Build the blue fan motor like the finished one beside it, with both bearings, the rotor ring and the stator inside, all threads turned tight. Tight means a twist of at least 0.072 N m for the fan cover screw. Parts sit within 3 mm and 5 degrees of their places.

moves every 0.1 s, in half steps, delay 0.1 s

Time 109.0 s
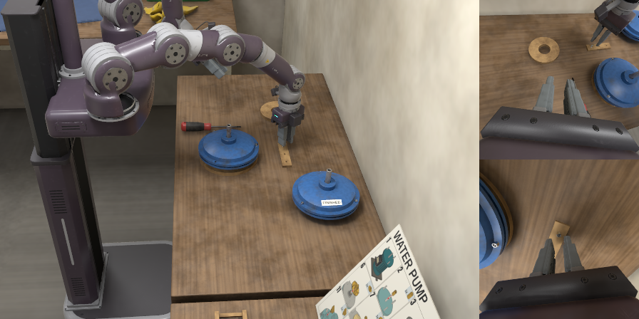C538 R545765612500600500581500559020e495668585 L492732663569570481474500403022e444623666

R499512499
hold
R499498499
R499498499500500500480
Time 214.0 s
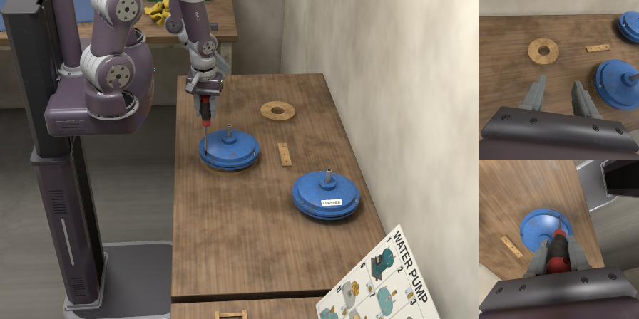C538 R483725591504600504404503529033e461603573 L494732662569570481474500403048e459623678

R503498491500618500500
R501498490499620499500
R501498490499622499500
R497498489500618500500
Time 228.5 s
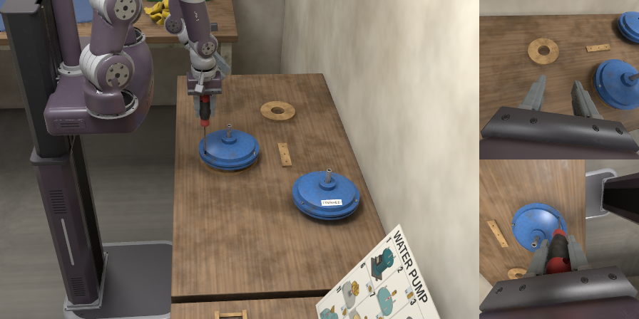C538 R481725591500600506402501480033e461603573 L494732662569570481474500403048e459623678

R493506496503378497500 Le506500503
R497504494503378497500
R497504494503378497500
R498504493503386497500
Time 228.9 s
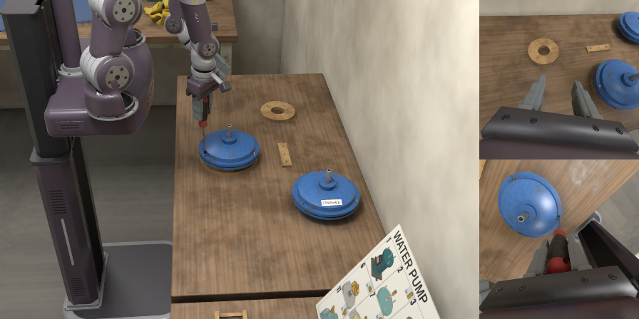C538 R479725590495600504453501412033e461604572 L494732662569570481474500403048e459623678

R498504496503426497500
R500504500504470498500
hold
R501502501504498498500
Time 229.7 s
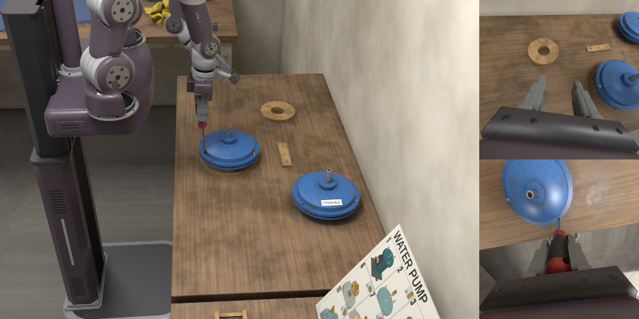C538 R479725589494600501508502400033e460604572 L494732662569570481474500403048e459623678

R497496497500486500500
R499498499500492500500
hold
hold
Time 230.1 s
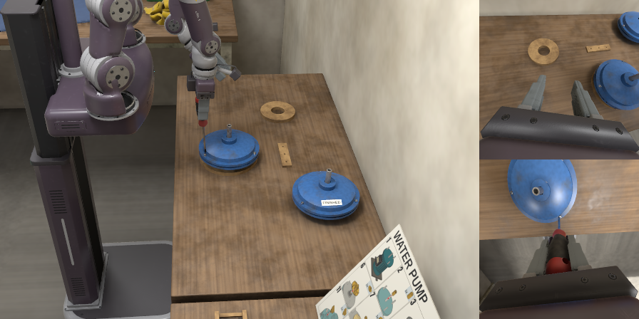C538 R479724589494600501519503402033e459604571 L494732662569570481474500403048e459623678

hold
R499484501
R500470506
R503464514
R506470520
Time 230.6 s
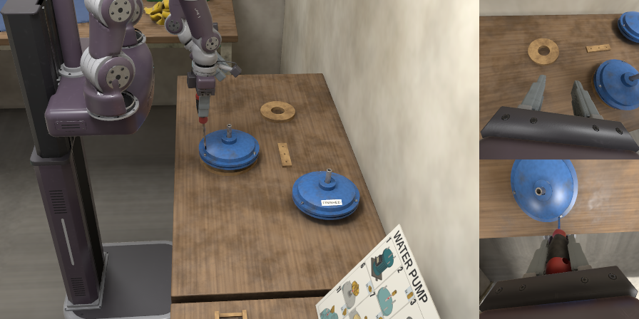C538 R480722590494600502520503402033e457602570 L494732662569570481474500403048e459623678

R508490521500498500500
R506512517
R502514507
R500504500501500499500
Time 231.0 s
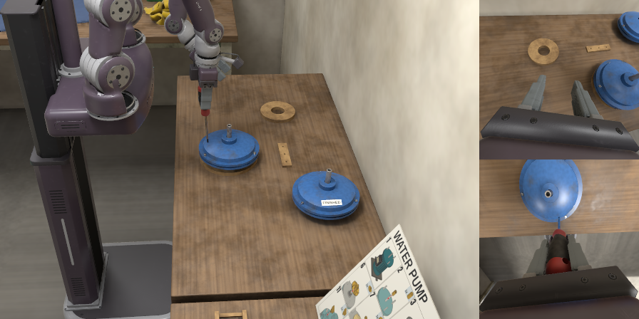C538 R481719594493600501520502402033e457602572 L494732662569570481474500403048e459623678

hold
hold
R492506485
R488514469
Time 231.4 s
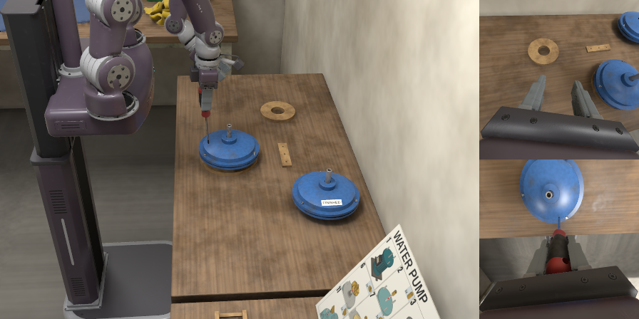C538 R481720595494600502520503402033e457602572 L494732662569570481474500403048e459623678

R486516465
R486518471
R491518480
R496516493
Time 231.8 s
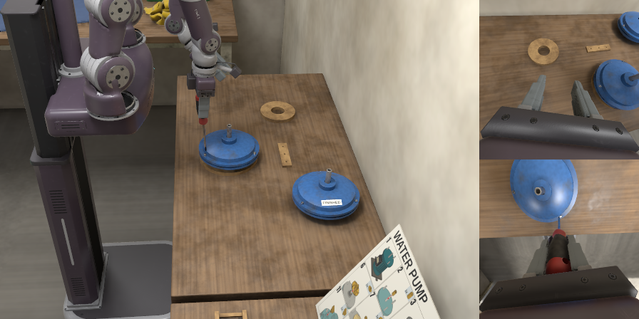C538 R479723589494600502520503402033e459603570 L494732662569570481474500403048e459623678

R499508499
hold
hold
R497502497
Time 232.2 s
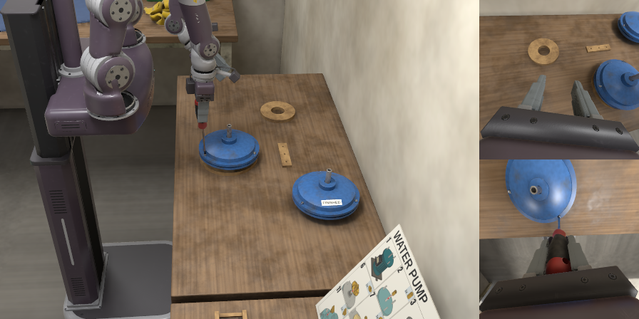C538 R479726588494600502520503402033e460604571 L494732662569570481474500403048e459623678

R497504497
hold
hold
hold
R499498499500504500500
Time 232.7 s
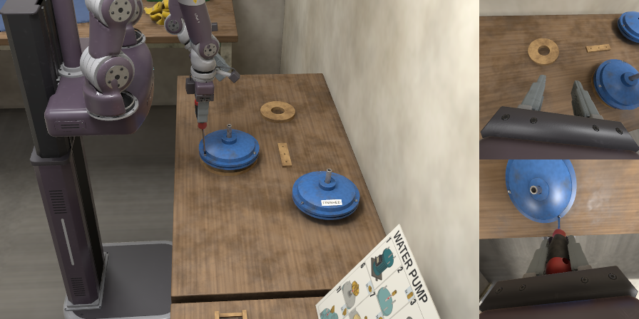C538 R479726588494600502520503402033e460604571 L494732662569570481474500403048e459623678

R499494499500506500500
R499492499
R497492497500502500500
hold
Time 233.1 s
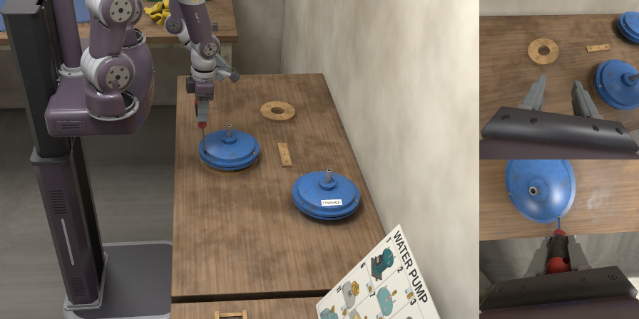C538 R479725588494600502518503402033e459604571 L494732662569570481474500403048e459623678

R499498499
hold
hold
R497500503500548500500
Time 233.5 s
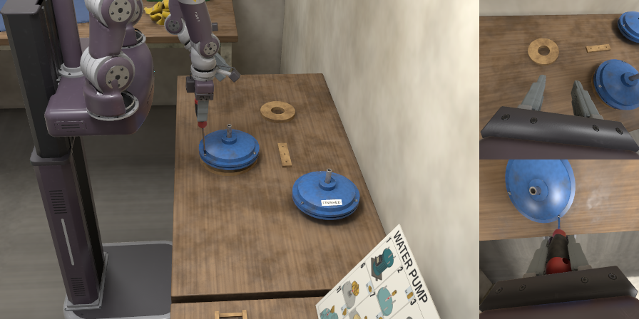C538 R479725588494600502517503402033e459604571 L494732662569570481474500403048e459623678

R497500506500596500500
R499500507500618500500
R500498508500618500500
R503498508499618499500
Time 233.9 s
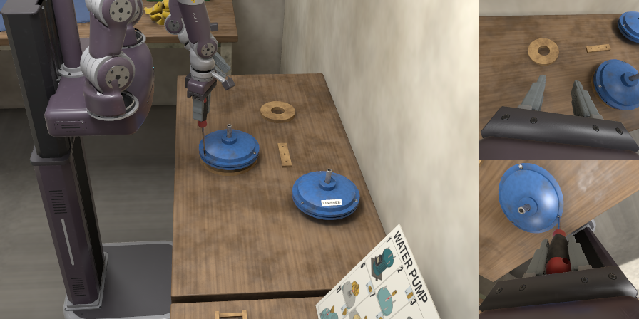C538 R479725589496600505462503407033e459603571 L494732662569570481474500403048e459623678

R506498505499618499500
R506498503500618500500
R507498501500618500500
R508498500500618500500
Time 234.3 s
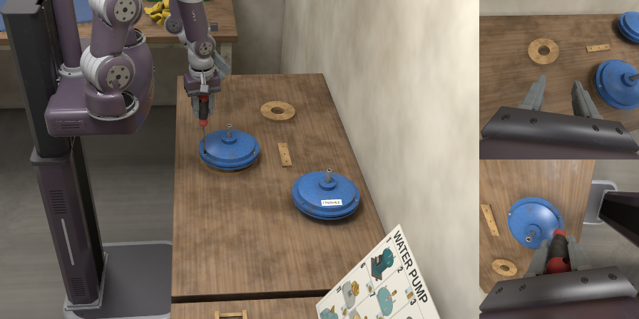C538 R480725591502600506402503480033e460602572 L494732662569570481474500403048e459623678

R507498498500618500500
R507498496500620500500
R507500493499618499500
R507498493499620499500
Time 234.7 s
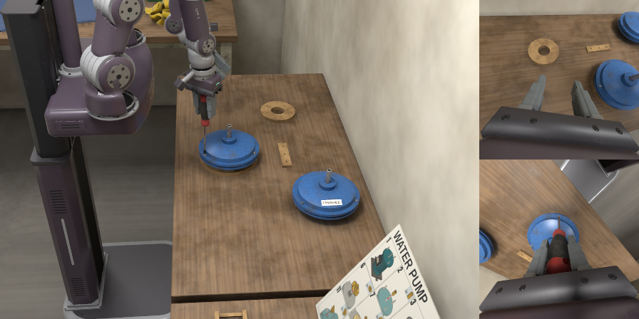C538 R482725591505600503421503562033e460602574 L494732662569570481474500403048e459623678

R505498491500620500500
R501498490500620500500
R500498489499618499500
R498498487499620499500
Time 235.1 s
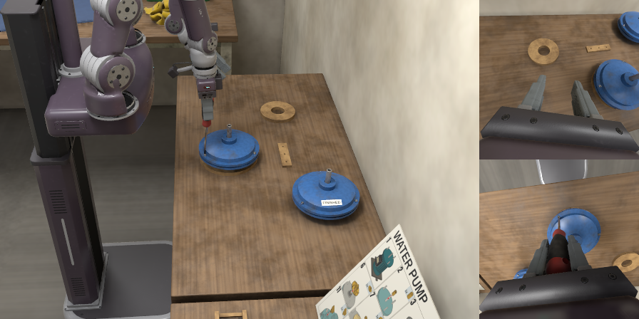C538 R484725589505600497497503600033e460603574 L494732662569570481474500403048e459623678

R495498487501620499500
R494498489501618499500
R493498490499618499500e504502498
R491498492499620499500e506500500
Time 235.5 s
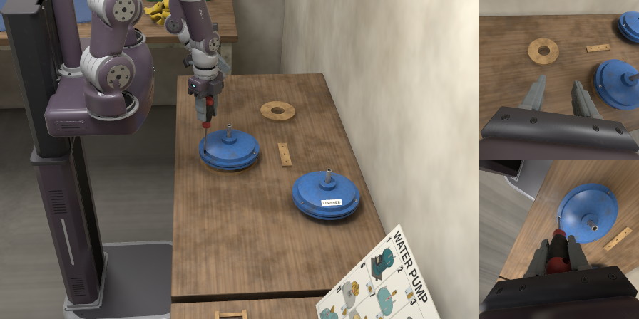C538 R483725587502600495567503574033e460604573 L494732662569570481474500403048e459623678

R490500493500610500500e506500497
R491504495500570500500e504502498
R497506497500518500500
R501506501500456500500
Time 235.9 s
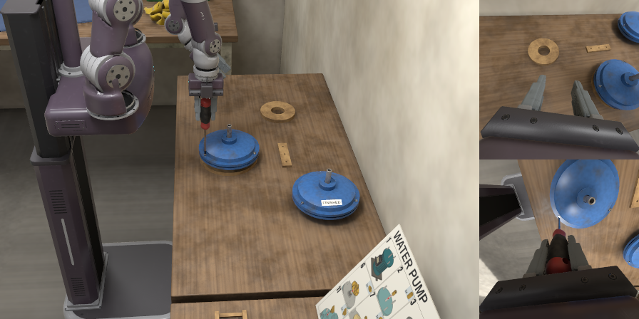C538 R482725586498600494599503511033e461604573 L494732662569570481474500403048e459623678

R504504501500408500500
R506504503503384500500
R506504505501378501500
R504504507501380501500
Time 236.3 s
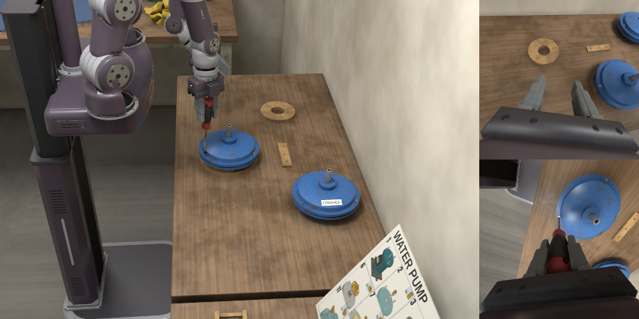C538 R483726587502600494574503567033e461604574 L494732662569570481474500403048e459623678

R502504507501378501500
R497504509501378501500
R497504509501380501500
R493504507501380501500
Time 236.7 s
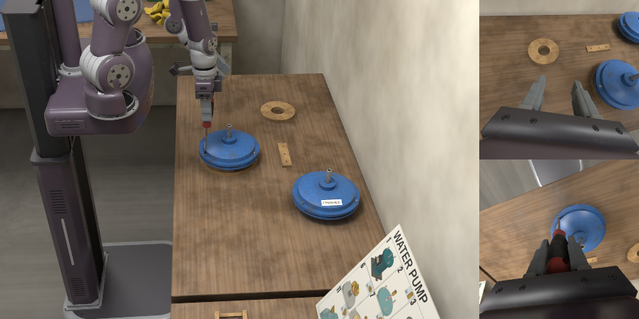C538 R484726589506600496506503600033e460604575 L494732662569570481474500403048e459623678

R492504506501378501500
R490504505501378501500
R489504503501380501500
R487504502500378500500
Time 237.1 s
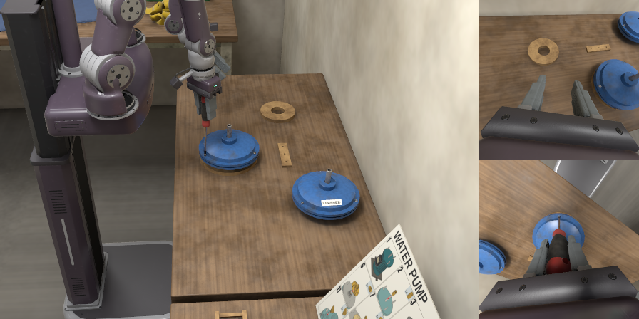C538 R483726591506600503421503561033e461603575 L494732662569570481474500403048e459623678

R487504499500380500500
R489504497499378501500
R489504495500376500500
R488504492500378500500
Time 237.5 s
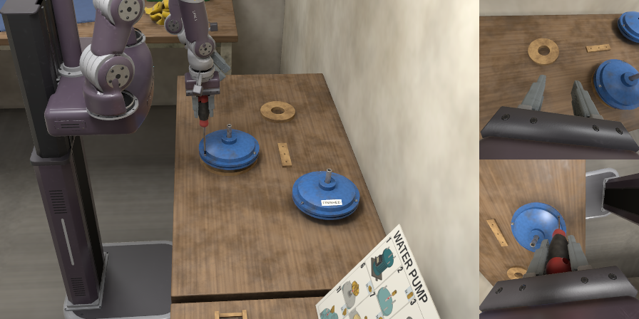C538 R480726591501600506402503478033e461603574 L494732662569570481474500403048e459623678

R490504490500380500500
R494504489500380500500
R495504487500380500500
R498504487500378500500
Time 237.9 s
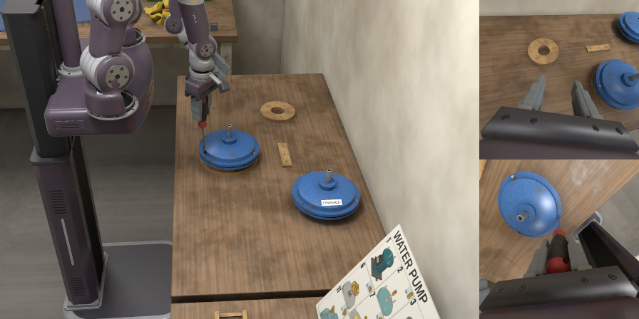C538 R479726590496600505453503412033e460604572 L494732662569570481474500403048e459623678

R500504489501384499500
R500504492501426499500e507502504 Le499500499
R498504496501472499500
hold
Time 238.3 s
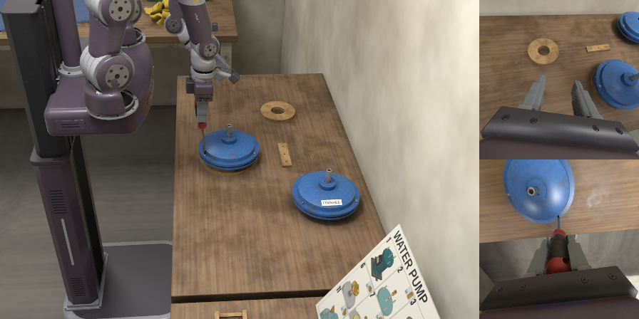C538 R479726588494600502516503401033e460604571 L494732662569570481474500403048e459623678

hold
hold
R499498499500502500500
R499494499500504500500
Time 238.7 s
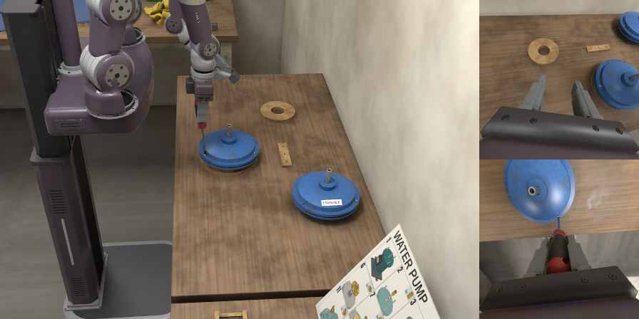C538 R479726588494600502516503401033e460604571 L494732662569570481474500403048e459623678

R499492499
hold
R499496499
hold
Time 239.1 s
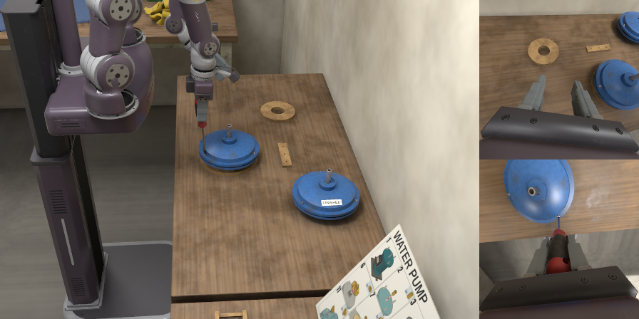C538 R479725588494600502515502401033e460603571 L494732662569570481474500403048e459623678

hold
hold
R497500503500550500500
R497500509500598500500
R500500508500618500500
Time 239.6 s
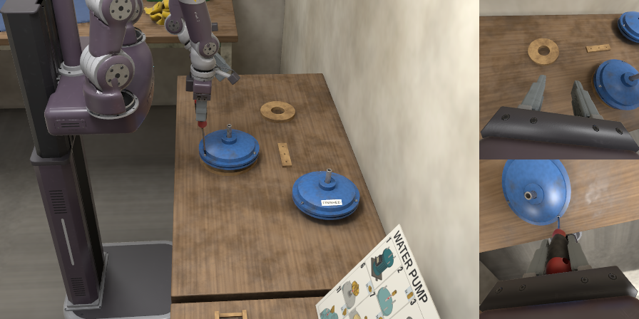C538 R479725588494600502502502400033e460603571 L494732662569570481474500403048e459623678

R502498507499616499500
R503498506499618499500
R506498505500618500500
R506498503500618500500
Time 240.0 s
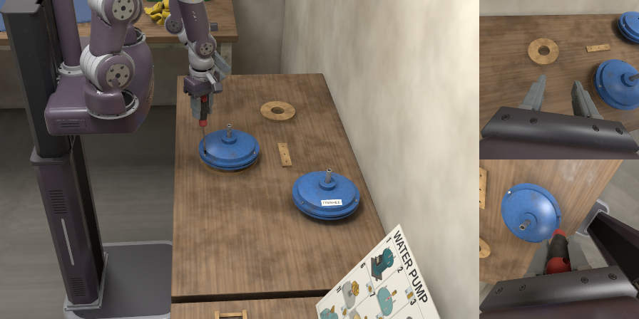C538 R480725591499600506418503443033e460603572 L494732662569570481474500403048e459623678

R507500501499618499500
R507500501499620499500
R507498498500618500500
R507498496500618500500
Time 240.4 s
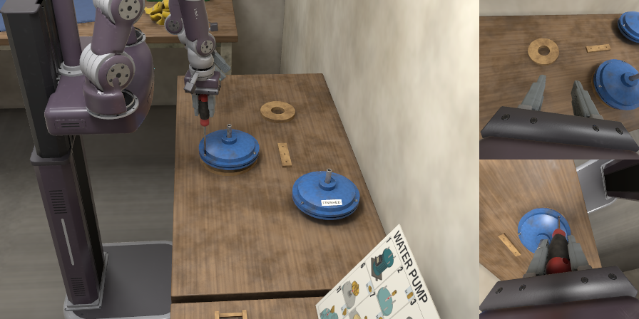C538 R482725591504600504403503526033e461602574 L494732662569570481474500403048e459623678

R507498493500620500500
R505498491499620499500
R504498490500620497500
R503498489500620497500
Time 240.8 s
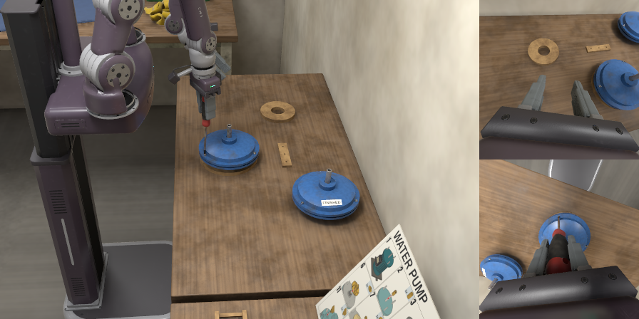C538 R483725590506600500448503585033e461602575 L494732662569570481474500403048e459623678

R500498489500620500500
R498498487500620500500
R497498489500618500500
R494498489500618500500
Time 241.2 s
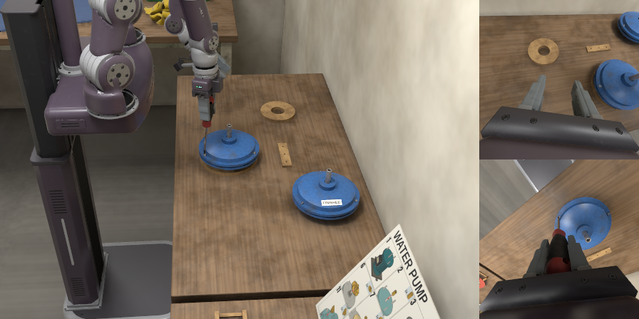C538 R484725588503600495542503591033e460603574 L494732662569570481474500403048e459623678

R493498490499620499500
R488500492499618499500
R489500495499610499500
R493502496500570500500
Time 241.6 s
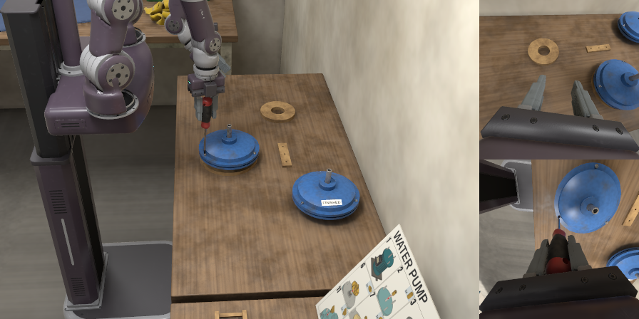C538 R482725587499600494593503536033e460604573 L494732662569570481474500403048e459623678

R497506497500518500500
R501506499500454500500
R504504501501406501500
R504502504501384501500
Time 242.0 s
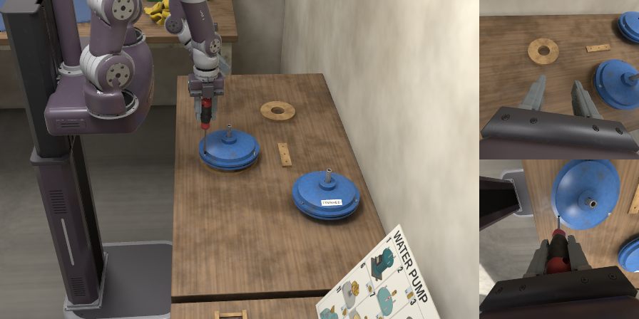C538 R482726587499600494596503528033e460605573 L494732662569570481474500403048e459623678

R504502507501380501500
R502502507501380501500
R502502507501378501500
R499502507501378501500
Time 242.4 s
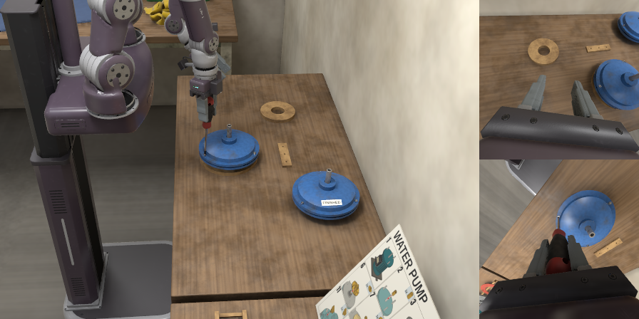C538 R484725588504600494551503586033e460604574 L494732662569570481474500403048e459623678

R497502509501380501500
R495502509501380501500
R493502507500380500500
R490502505500378500500
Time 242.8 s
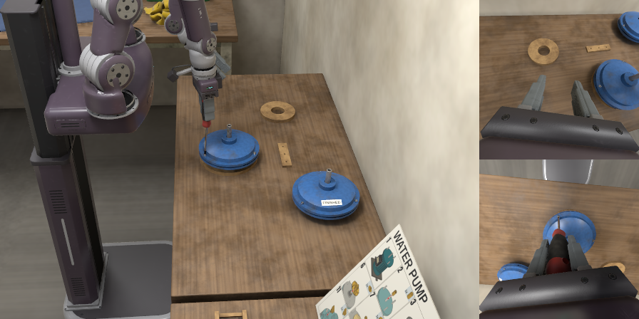C538 R483725590506600500457503590033e460603575 L494732662569570481474500403048e459623678

R489502503500378500500
R489502500499378501500
R487502499499378501500
R487502496501378501500
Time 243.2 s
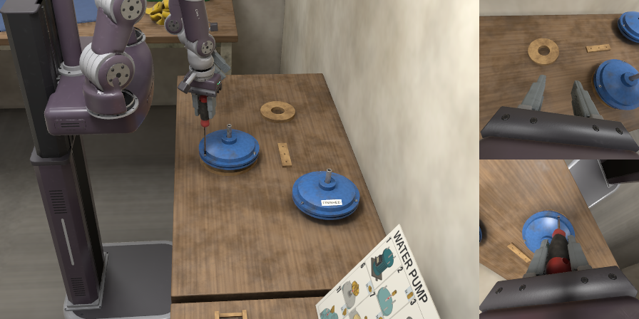C538 R481726591504600504403503524033e462602575 L494732662569570481474500403048e459623678

R489502495501380501500
R488502492500380500500
R490502490500380500500
R493502490500380500500
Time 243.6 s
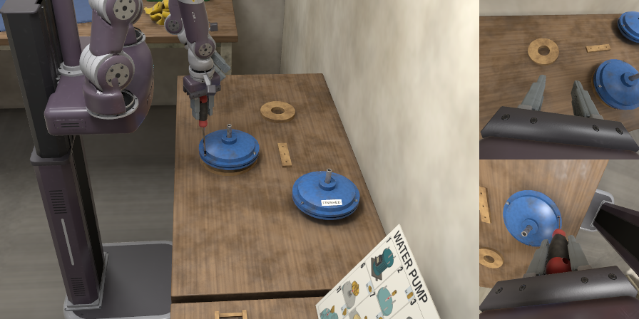C538 R479725591499600506419503442033e461603573 L494732662569570481474500403048e459623678

R494502489501378501500
R495502487501380501500
R498502487501388501500
R500502492500426500500
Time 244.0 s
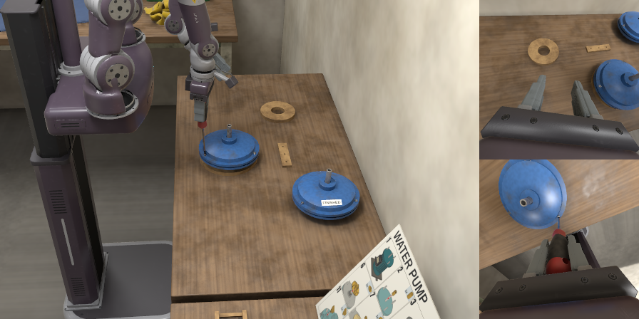C538 R479725589494600503493503400033e460604571 L494732662569570481474500403048e459623678

R498502496501472499500
hold
hold
R500494497500488500500
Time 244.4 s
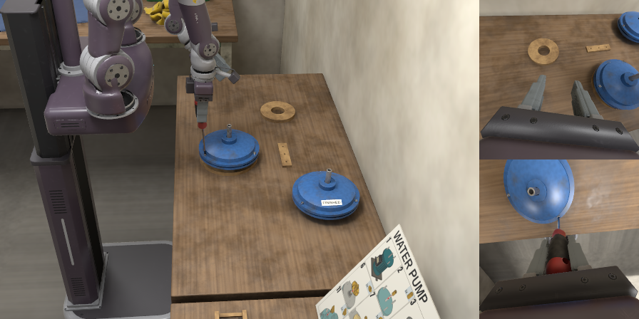C538 R479725588494600502514503401033e460604571 L494732662569570481474500403048e459623678

R500488497500480500500
R499490499500490500500
R496496499500506500500
hold
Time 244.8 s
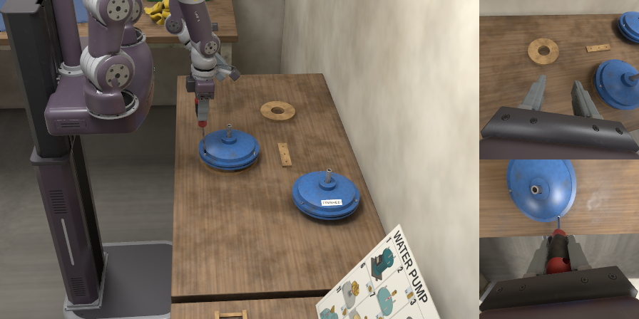C538 R479724588494600501521503402033e459604570 L494732662569570481474500403048e459623678

R499498499500504500500
hold
hold
R500482500
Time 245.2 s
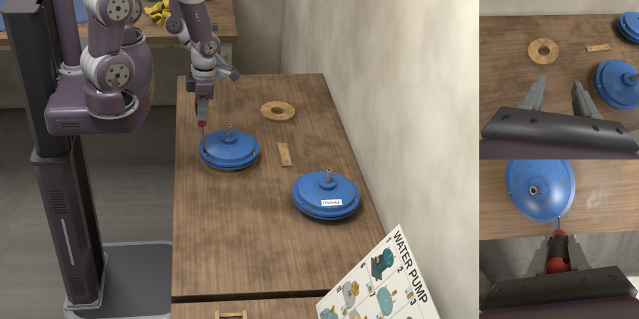C538 R479724588494600502518503402033e459604570 L494732662569570481474500403048e459623678

R502468507500498500500
R505464515500496500500
R509470522
R509492522500498500500
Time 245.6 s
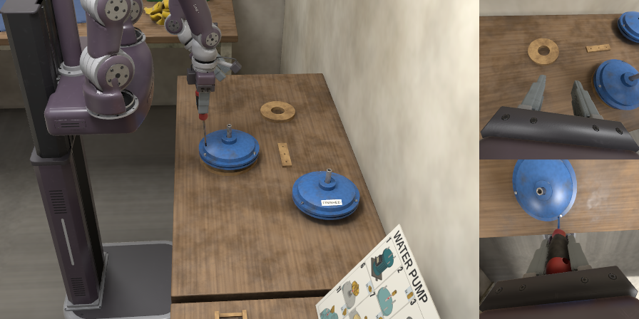C538 R480719590494600501519502402033e456601569 L494732662569570481474500403048e459623678

R508512515
R503514506
R500504500
hold
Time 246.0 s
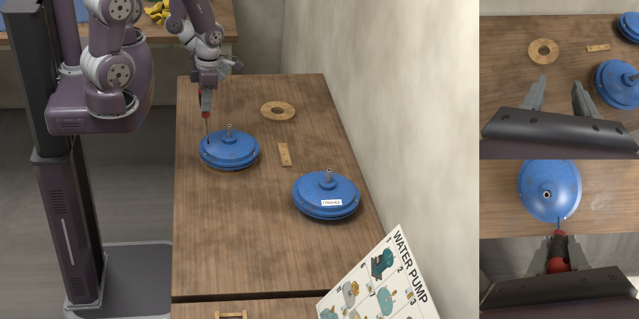C538 R481720594494600501520502402033e457602571 L494732662569570481474500403048e459623678

hold
R491506486
R487512473
R486516471
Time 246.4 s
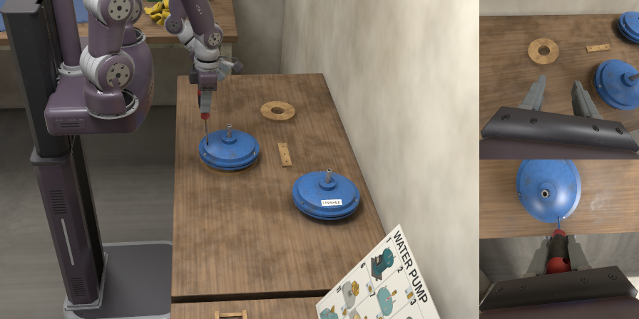C538 R480721592494600501520502402033e457602571 L494732662569570481474500403048e459623678

R488518475
R492518485
R496514493
R497508497
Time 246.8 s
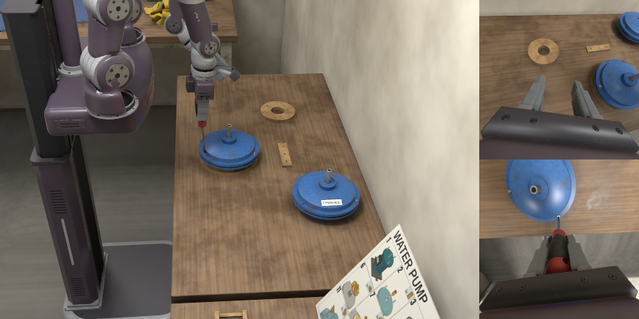C538 R479725588494600501520502402033e459604570 L494732662569570481474500403048e459623678

hold
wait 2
R499500499
R499502499
hold
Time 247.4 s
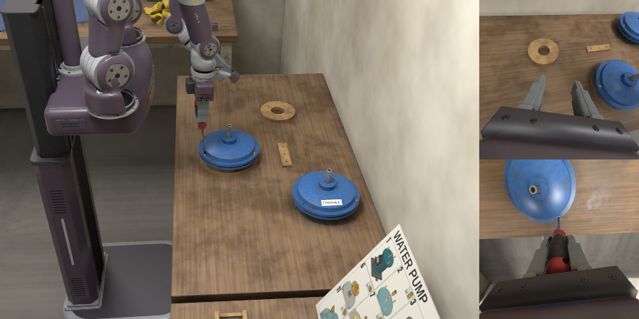C538 R479725588494600501520502402033e460604571 L494732662569570481474500403048e459623678

hold
R499498499501502499500
R499492499500506500500
hold
R499494499
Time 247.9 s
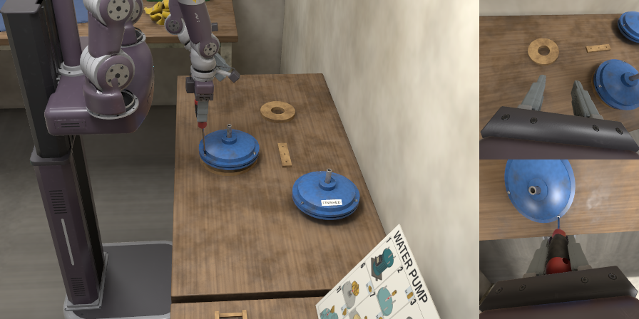C538 R479725588494600501517502402033e459604571 L494732662569570481474500403048e459623678

hold
hold
hold
R497500503501548499500
R496500507501596499500
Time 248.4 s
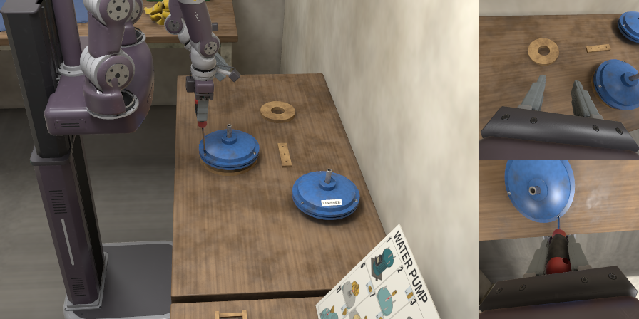C538 R479724588494600501517502402033e459604571 L494732662569570481474500403048e459623678

R497498509500616500500
R500498508500618500500
R503498508500620500500
R503498508500620500500
